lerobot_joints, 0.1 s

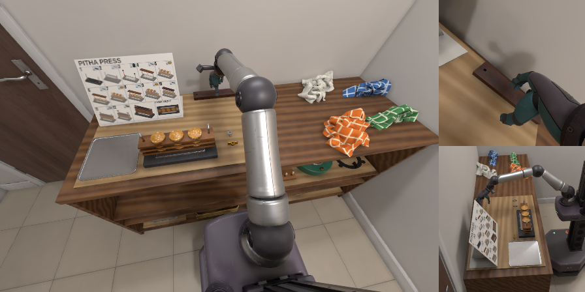R joints 2 51 5 48 0 44 -6, 791 30 89, -1 0 -100, 99 11 -1, 67, tips 15 6 125, 24 88 126, 7 88 126, -10 40 66, -21 39 60. Torso joints 541. Base. Camera 16 141 599, 60 -11 -80, -17 -98 0
{"j1.pos": 2.0, "j2.pos": 51.4, "j3.pos": 5.1, "j4.pos": 48.0, "j5.pos": -0.3, "j6.pos": 44.1, "j7.pos": -6.1, "grip.pos": 70, "thumb_x.pos": 14.5, "thumb_y.pos": 5.8, "thumb_z.pos": 124.5, "index_x.pos": 24.1, "index_y.pos": 87.8, "index_z.pos": 125.5, "middle_x.pos": 6.5, "middle_y.pos": 88.1, "middle_z.pos": 125.6, "ring_x.pos": -9.8, "ring_y.pos": 40.0, "ring_z.pos": 65.8, "little_x.pos": -21.4, "little_y.pos": 39.0, "little_z.pos": 59.6, "t1.pos": 541.1, "forward.pos": 0.0, "left.pos": 0.0, "turn_left.pos": 0.0}

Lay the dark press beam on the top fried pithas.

{"j1.pos": 1.5, "j2.pos": 62.2, "j3.pos": 2.1, "j4.pos": 32.4, "j5.pos": -1.0, "j6.pos": 48.3, "j7.pos": -1.5, "grip.pos": 70, "thumb_x.pos": 14.6, "thumb_y.pos": 5.5, "thumb_z.pos": 124.5, "index_x.pos": 24.0, "index_y.pos": 88.0, "index_z.pos": 125.5, "middle_x.pos": 6.5, "middle_y.pos": 88.3, "middle_z.pos": 125.6, "ring_x.pos": -9.9, "ring_y.pos": 39.9, "ring_z.pos": 65.8, "little_x.pos": -21.5, "little_y.pos": 39.3, "little_z.pos": 59.1, "t1.pos": 541.1, "forward.pos": -0.2, "left.pos": 0.2, "turn_left.pos": 0.0}
